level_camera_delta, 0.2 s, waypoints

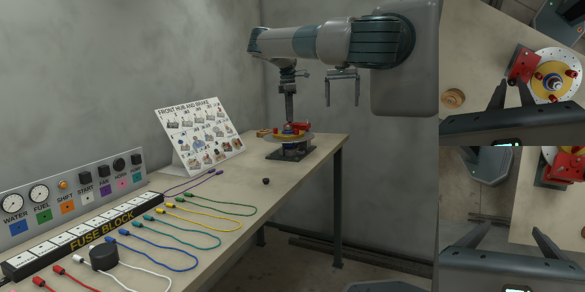R 568 211 1470, 0 100 0, -83 0 56, 118. L 309 253 1435, 1 100 0, -3 0 -100, 30. Base. Camera 394, -2 24 97, 100 9 0

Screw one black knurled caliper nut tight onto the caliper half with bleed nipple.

R500500500 L500501500500500500470 B500500500
